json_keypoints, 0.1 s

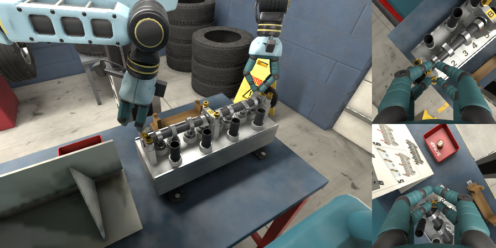R 415 -136 194, -15 -24 -96, -85 53 0, 0, tips 19 -8 129, 19 6 129, -19 12 131, -19 -12 130. L 435 233 192, 25 -20 -95, -67 -74 -2, 5, tips 19 10 131, 19 -10 131, -19 -12 131, -19 12 132. Base. Camera 796 -201 509, -66 35 -66, 48 88 0
{"right": {"points": [433.2, -107.2, 309.1, 423.4, -141.6, 194.1, 406.4, -131.1, 194.2], "thumb": [18.5, -8.4, 129.3], "index": [18.6, 6.2, 128.7], "middle": [-18.6, 12.2, 130.6], "ring": [-18.6, -11.7, 130.3]}, "left": {"points": [405.3, 257.3, 305.9, 427.1, 223.6, 192.1, 443.5, 241.8, 192.5], "thumb": [18.5, 10.4, 130.7], "index": [18.6, -10.3, 131.0], "middle": [-18.6, -11.9, 131.5], "ring": [-18.6, 12.3, 131.7]}, "base": [0.0, 0.0, 0.000]}

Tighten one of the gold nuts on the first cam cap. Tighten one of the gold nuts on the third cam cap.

{"right": {"points": [440.7, -115.3, 307.4, 412.2, -138.4, 192.7, 404.6, -119.9, 192.6], "thumb": [18.5, -5.4, 128.4], "index": [18.6, 2.0, 127.0], "middle": [-18.6, 2.6, 126.7], "ring": [-18.6, -4.0, 127.3]}, "left": {"points": [419.4, 261.7, 306.4, 415.2, 225.1, 191.5, 439.1, 230.4, 191.6], "middle": [-18.6, 3.1, 125.5], "ring": [-18.6, -1.8, 125.6]}, "base": [0.0, 0.1, 0.000]}
